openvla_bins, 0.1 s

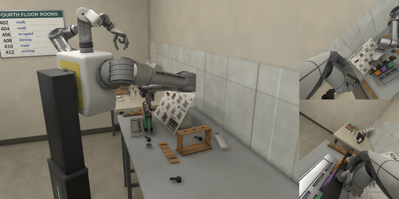R -3 42 1691, 2 96 29, -10 -29 95, 37, tips 14 24 134, 26 77 135, 7 77 135, -11 43 71. L -210 -379 1735, 3 96 29, -99 6 -9, 33, tips 14 -26 134, 25 -75 136, 7 -75 135, -11 -44 71. Base. Camera 1550, -3 -95 -30

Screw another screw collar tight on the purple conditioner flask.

121 129 125 128 128 128 91 128 128 128 128 129 128 128 128 128 128 128 128 128 128 128 128 128 128 82 128 128 128 128 128 128 128 128 128 128 128 128 128 128 128
